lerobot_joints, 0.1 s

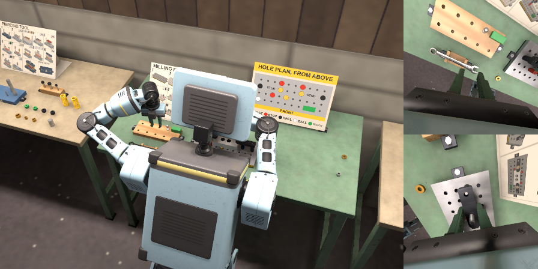R joints 126 -5 -88 76 94 -93 -8, 479 106 79, 1 0 -100, 100 0 1, 28. L joints 136 73 -80 126 -72 107 -111, 380 339 169, 0 0 -100, 23 -97 0, 30. Torso joints 350. Base. Camera -751 -342 1468, 64 25 -73, 33 -94 -4
{"right_j1.pos": 125.9, "right_j2.pos": -4.9, "right_j3.pos": -87.9, "right_j4.pos": 76.3, "right_j5.pos": 93.9, "right_j6.pos": -92.7, "right_j7.pos": -8.5, "right_grip.pos": 25, "left_j1.pos": 136.1, "left_j2.pos": 73.5, "left_j3.pos": -79.9, "left_j4.pos": 125.9, "left_j5.pos": -71.7, "left_j6.pos": 107.0, "left_j7.pos": -111.2, "left_grip.pos": 27, "t1.pos": 349.6, "forward.pos": 0.0, "left.pos": 0.0, "turn_left.pos": 0.0}

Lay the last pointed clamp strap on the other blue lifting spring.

{"right_j1.pos": 125.9, "right_j2.pos": -5.0, "right_j3.pos": -87.9, "right_j4.pos": 76.2, "right_j5.pos": 93.9, "right_j6.pos": -92.7, "right_j7.pos": -8.5, "right_grip.pos": 35, "left_j1.pos": 136.1, "left_j2.pos": 73.5, "left_j3.pos": -79.9, "left_j4.pos": 125.9, "left_j5.pos": -71.7, "left_j6.pos": 107.0, "left_j7.pos": -111.2, "left_grip.pos": 27, "t1.pos": 349.7, "forward.pos": 0.2, "left.pos": 0.0, "turn_left.pos": 0.0}
